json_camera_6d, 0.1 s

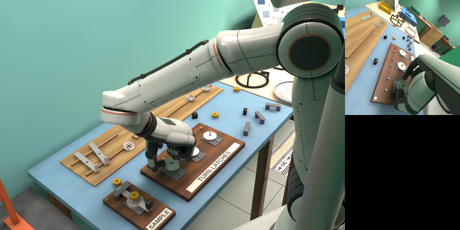R -4 139 1010, 5 82 56, 83 -35 44, 19, tips 24 38 155, 24 94 157, 9 63 92, -14 60 82, -31 58 74. Base. Camera 736, -4 -82 -57
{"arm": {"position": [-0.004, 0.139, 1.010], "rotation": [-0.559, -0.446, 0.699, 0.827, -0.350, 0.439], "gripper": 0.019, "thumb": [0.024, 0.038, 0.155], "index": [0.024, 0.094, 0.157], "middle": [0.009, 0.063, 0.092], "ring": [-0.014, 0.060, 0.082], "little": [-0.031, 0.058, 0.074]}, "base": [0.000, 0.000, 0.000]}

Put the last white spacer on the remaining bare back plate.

{"arm": {"position": [-0.004, 0.142, 1.012], "rotation": [-0.559, -0.446, 0.699, 0.828, -0.350, 0.439], "gripper": 0.004, "thumb": [0.024, 0.042, 0.154], "index": [0.024, 0.090, 0.155], "middle": [0.009, 0.063, 0.091], "ring": [-0.015, 0.060, 0.081], "little": [-0.030, 0.058, 0.074]}, "base": [0.000, 0.000, 0.000]}
